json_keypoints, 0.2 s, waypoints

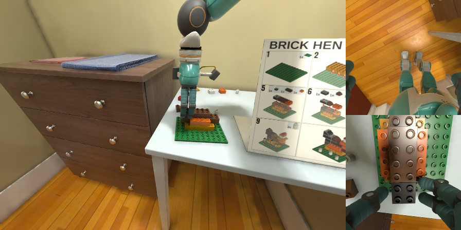R 372 -335 67, 0 2 -100, -67 74 1, 40, tips 0 -29 145, 12 28 146, -12 28 146. L 349 132 387, 0 0 -100, 0 -100 0, 126, tips 0 75 145, 12 -74 147, -12 -74 147. Base. Head -46 32. Camera 169 -64 257, 59 -61 -53, -72 -70 0
{"right": {"points": [371.8, -336.6, 186.5, 392.1, -357.0, 66.2, 351.8, -312.6, 66.9], "thumb": [0.0, -29.0, 145.3], "index": [11.5, 28.2, 146.4], "middle": [-11.5, 28.0, 146.4]}, "left": {"points": [349.0, 131.4, 507.4, 348.7, 58.7, 387.2, 348.7, 204.8, 387.6], "thumb": [0.0, 75.1, 145.4], "index": [11.5, -74.0, 146.5], "middle": [-11.5, -74.1, 146.5]}, "base": [0.0, 0.0, 0.000], "head": [-0.799, 0.561]}

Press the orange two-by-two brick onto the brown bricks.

{"right": {"points": [372.6, -337.2, 187.5, 392.9, -357.8, 67.2, 352.4, -313.2, 67.9], "thumb": [0.0, -28.8, 145.2], "index": [11.5, 27.9, 146.3], "middle": [-11.5, 28.1, 146.3]}, "left": {"points": [348.7, 131.5, 508.5, 348.7, 58.8, 388.3, 348.7, 204.9, 388.7]}, "base": [0.2, 0.1, 0.000], "head": [-0.797, 0.561]}
